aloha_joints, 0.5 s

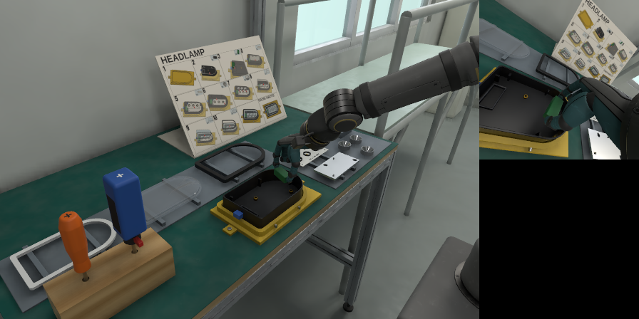R joints 50 10 68 117 -48 31 74, 499 87 78, 5 16 -99, 94 -34 0, 24, tips 13 15 104, 13 66 106, 5 38 52. Torso joints 419. Base. Camera 114 643 507, 59 -63 -51, -73 -69 1
[0.869, 0.176, 1.179, 2.048, -0.838, 0.537, 1.284, 0.30, 0.013, 0.015, 0.104, 0.013, 0.066, 0.106, 0.005, 0.038, 0.052, 0.419, 0.000, 0.000, 0.000]

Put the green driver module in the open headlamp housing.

[0.528, 0.446, 1.098, 1.886, -1.056, 0.580, 1.239, 0.11, 0.014, 0.035, 0.099, 0.015, 0.045, 0.101, 0.005, 0.038, 0.052, 0.419, 0.000, 0.000, 0.000]
